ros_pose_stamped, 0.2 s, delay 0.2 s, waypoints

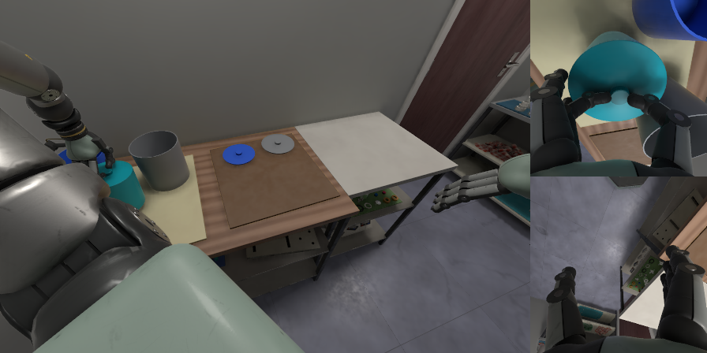R 544 -126 303, 0 0 -100, 0 100 0, 126, tips 0 -75 145, 23 74 147, 0 74 147, -23 74 147. L 147 745 175, 2 2 -100, 74 67 3, 21, tips 0 21 130, 23 -78 145, 0 -17 132, -23 -77 145. Base. Head 40 45. Camera 115 56 629, 54 45 -71, 64 -77 0
right_pose: {position: {x: 0.5439, y: -0.1263, z: 0.3026}, orientation: {x: 0.000, y: -1.000, z: 0.001, w: 0.001}}
right_gripper: {position: 0.1261}
right_thumb: {thumb_x: 0.0000, thumb_y: -0.0753, thumb_z: 0.1451}
right_index: {index_x: 0.0230, index_y: 0.0737, index_z: 0.1467}
right_middle: {middle_x: 0.0000, middle_y: 0.0737, middle_z: 0.1467}
right_ring: {ring_x: -0.0230, ring_y: 0.0737, ring_z: 0.1467}
left_pose: {position: {x: 0.1466, y: 0.7454, z: 0.1749}, orientation: {x: 0.406, y: 0.914, z: 0.016, w: 0.006}}
left_gripper: {position: 0.0205}
left_thumb: {thumb_x: 0.0000, thumb_y: 0.0211, thumb_z: 0.1304}
left_index: {index_x: 0.0230, index_y: -0.0777, index_z: 0.1450}
left_middle: {middle_x: 0.0000, middle_y: -0.0171, middle_z: 0.1320}
left_ring: {ring_x: -0.0230, ring_y: -0.0772, ring_z: 0.1449}
base: {forward: 0.0000, left: 0.0000, turn_left: 0.000}
head: {pan: 0.699, tilt: 0.787}

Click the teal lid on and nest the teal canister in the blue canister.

right_pose: {position: {x: 0.5440, y: -0.1270, z: 0.3025}, orientation: {x: 0.000, y: -1.000, z: 0.000, w: 0.000}}
right_index: {index_x: 0.0230, index_y: 0.0736, index_z: 0.1468}
right_middle: {middle_x: 0.0000, middle_y: 0.0736, middle_z: 0.1468}
right_ring: {ring_x: -0.0230, ring_y: 0.0736, ring_z: 0.1468}
left_pose: {position: {x: 0.1468, y: 0.7453, z: 0.1771}, orientation: {x: 0.282, y: 0.959, z: 0.023, w: 0.007}}
left_gripper: {position: 0.0059}
left_thumb: {thumb_x: 0.0000, thumb_y: 0.0043, thumb_z: 0.1201}
left_index: {index_x: 0.0230, index_y: -0.0785, index_z: 0.1451}
left_middle: {middle_x: 0.0000, middle_y: 0.0078, middle_z: 0.1122}
left_ring: {ring_x: -0.0230, ring_y: -0.0773, ring_z: 0.1448}
base: {forward: 0.0001, left: 0.0002, turn_left: 0.000}
head: {pan: 0.697, tilt: 0.787}
